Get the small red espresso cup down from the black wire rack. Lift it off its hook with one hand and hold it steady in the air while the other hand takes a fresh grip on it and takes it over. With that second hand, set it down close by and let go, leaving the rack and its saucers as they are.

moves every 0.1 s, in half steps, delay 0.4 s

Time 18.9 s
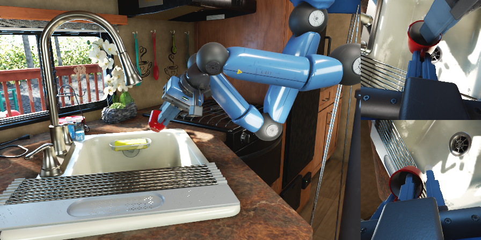C515 R481557458447568449522569569022e570571491 L483553446445573541583550524005e595515423

R514482512
R527464525
R533456533
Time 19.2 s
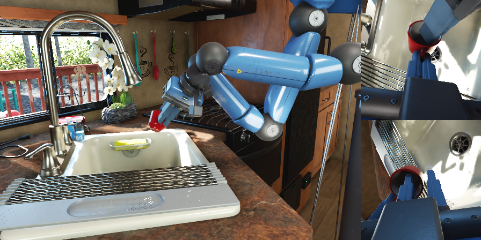C515 R481557458447568449521569569022e571571491 L483552446445573541584550524005e595514423

R537454536 L504498501
R530462530 L517502504507496498500
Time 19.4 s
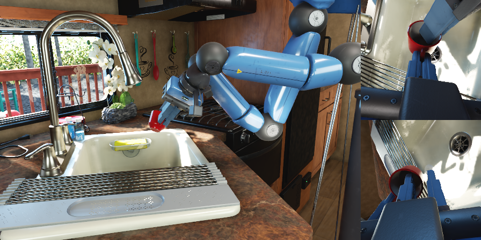C515 R481557458447568449521569569022e571571491 L483552446445573541584550524005e595514423

R522472520 L535508509514492495500
R512484509 L554514513520486495500
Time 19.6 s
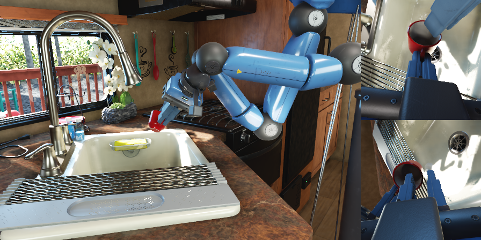C515 R486551462447568449521569569022e570571493 L483552446445573541584550524005e595514423

R503494503 L568516517524484494500
L576518518527484492500
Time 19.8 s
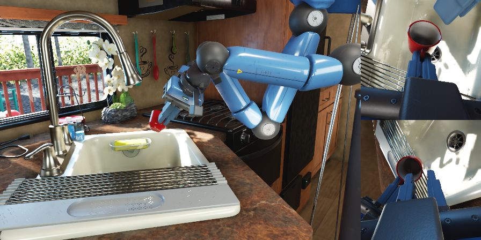C515 R489546466447568449521569569022e568570494 L485553446445572542584548526005e596518423

L578516519527482490500
L578518519527482490500
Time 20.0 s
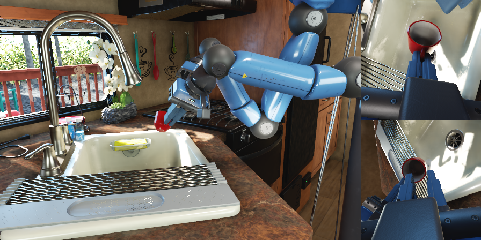C515 R491544467447568449521569569022e568570495 L488554447445571544583546531005e598522423

L575518520529482491500
L575518520529482491500
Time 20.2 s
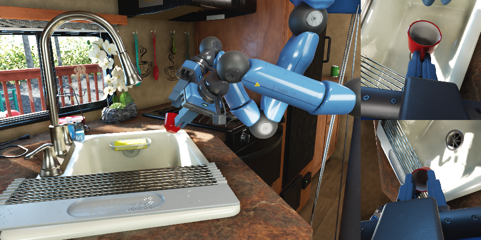C515 R491544467447568449521569569022e567570495 L496556449444568547582540541005e605534423

L576520518529482491500
L574522518527482492500
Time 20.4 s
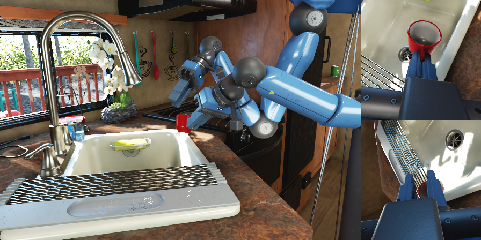C515 R491544467447568449521569569022e567570495 L507558451442565550580530552005e616548423

L568526519525484492500
L554538515520488493500
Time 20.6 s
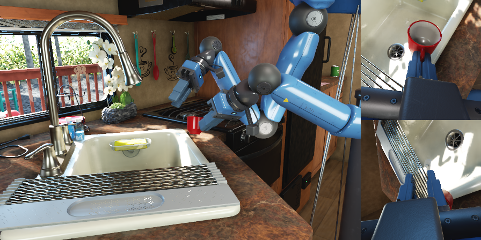C515 R491544467447568449521569569022e567570495 L514560453441562552577524559005e620552423

L539548509515490496500
L519550505
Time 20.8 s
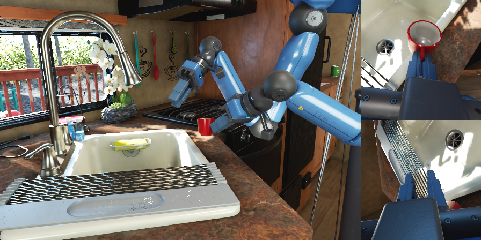C515 R491544467447568449521569569022e567570495 L524563455439558554572512568005e633562424

L506546501
L500538500
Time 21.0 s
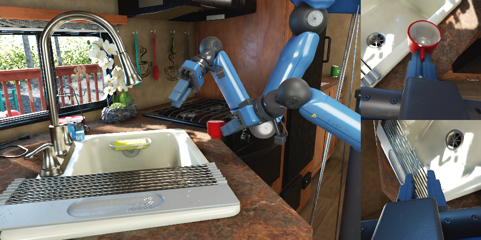C515 R491544467447568449521569569022e567570495 L530565457438556555569506572005e637564424

L500530500
L500522500
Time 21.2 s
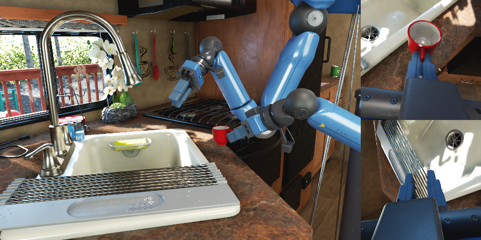C515 R491544467447568449521569569022e567570495 L533571457437554556567501574005e644567424

L500516498
L500508498
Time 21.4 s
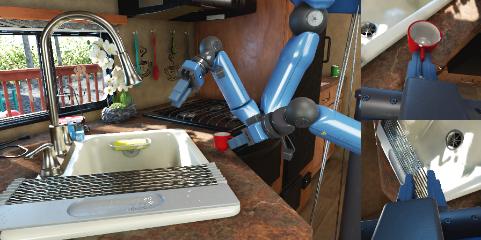C515 R491544467447568449521569569022e567570495 L533576458437554556567501574005e646569425

hold
hold
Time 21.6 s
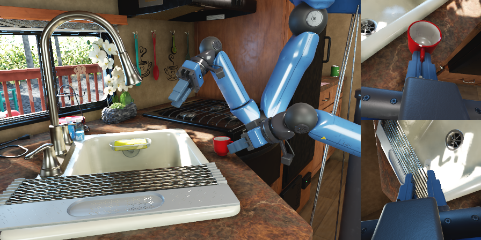C515 R491544467447568449521569569022e567570495 L533580458437554556567501574005e647569425

L500502500500500498523
hold
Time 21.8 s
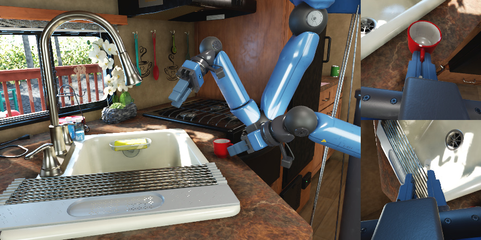C515 R491544467447568449521569569022e567570495 L533581457437553556567501574005e648569424

hold
hold
hold
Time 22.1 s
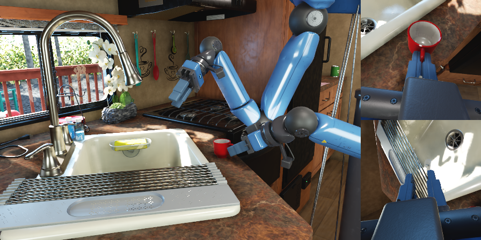C515 R491544467447568449521569569022e567570495 L533581457437553556567501574005e648569424

hold
hold
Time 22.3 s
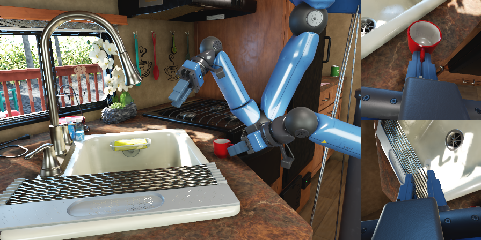C515 R491544467447568449521569569022e567570495 L533581457437553557567501574005e648569424

hold
hold
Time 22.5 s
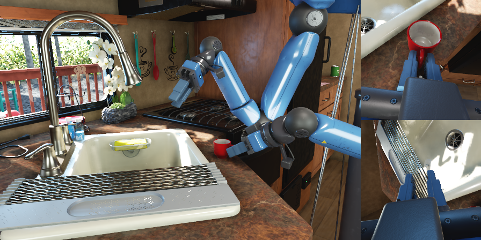C515 R491544467447568449521569569022e567570495 L533581457437553556567501574023e648569424

hold
L513484491
L523470481
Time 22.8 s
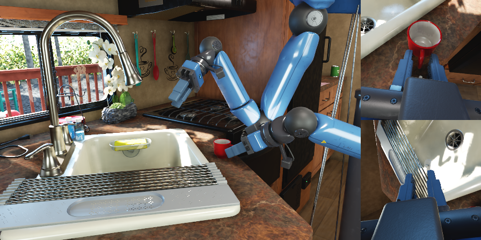C515 R491544467447568449521569569022e567570495 L533581457437554556567501574028e648569424

L531462473
L537456468
L537456468
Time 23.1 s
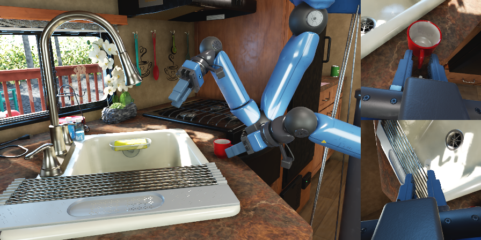C515 R491544467447568449521569569022e567570495 L534580457437554556567501574028e648569424

L534458471
L526468479
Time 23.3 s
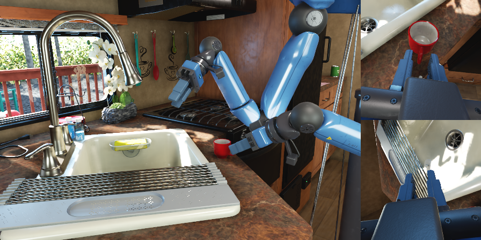C515 R491544467447568449521569569022e567570495 L538575454437554556567501574028e650570423

L516478485
L508488492
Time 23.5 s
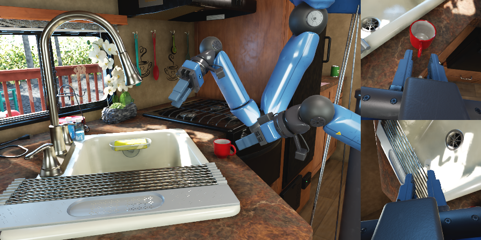C515 R491544467447568449521569569022e567570495 L541571451437554556567501574028e651570423

hold
hold
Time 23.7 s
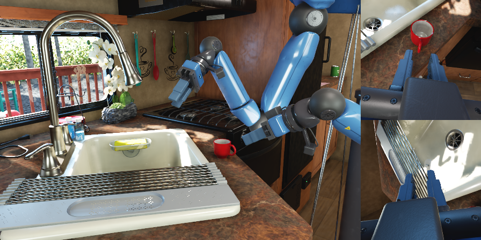C515 R491544467447568449521569569022e567570495 L544567448437554556567501574028e652571422

hold
hold
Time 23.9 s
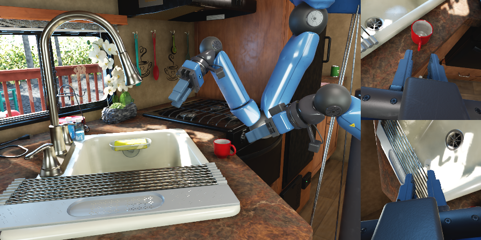C515 R491544467447568449521569569022e567570495 L546565446437554556567501574028e653571421

hold
hold
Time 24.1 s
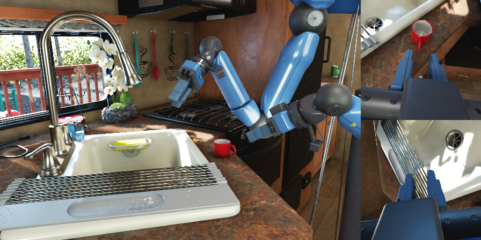C515 R491544467447568449521569569022e567570495 L546565446437554556567501574028e653571421

hold
hold
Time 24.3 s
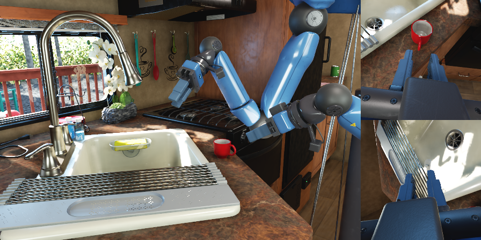C515 R491544467447568449521569569022e567570495 L546565446437554556567501574028e653571421

hold
hold
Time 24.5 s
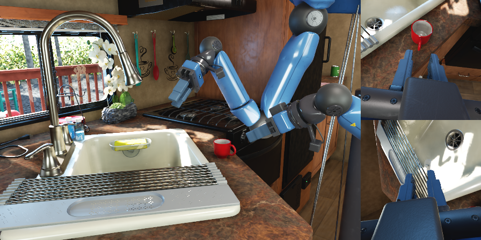C515 R491544467447568449521569569022e567570495 L546565446437554556567501574028e653571421

hold
hold
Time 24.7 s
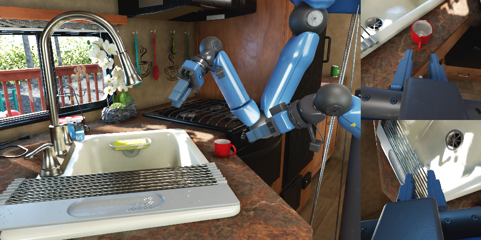C515 R491544467447568449521569569022e567570495 L546565446437554556567501574028e653571421

done
